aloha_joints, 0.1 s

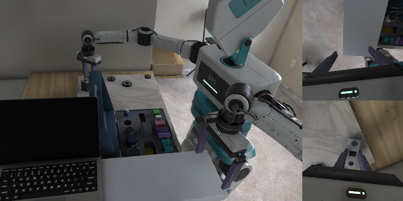R joints 87 58 -90 46 -89 87 -53, 520 -577 924, 0 0 -100, 65 -76 0, 42. L joints 128 68 -96 114 116 -111 50, 350 320 1147, 0 0 -100, 0 -100 0, 128. Torso joints 383. Base. Camera 770 664 1749, -38 -70 -61, -91 40 10
[2.241, 1.182, -1.673, 1.982, 2.028, -1.936, 0.872, 1.00, 1.517, 1.012, -1.571, 0.798, -1.561, 1.517, -0.923, 0.33, 0.383, 0.000, 0.000, 0.000]

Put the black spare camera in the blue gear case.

[2.241, 1.183, -1.673, 1.983, 2.028, -1.936, 0.872, 1.00, 1.528, 1.014, -1.570, 0.800, -1.563, 1.529, -0.923, 0.25, 0.383, 0.000, 0.000, 0.000]
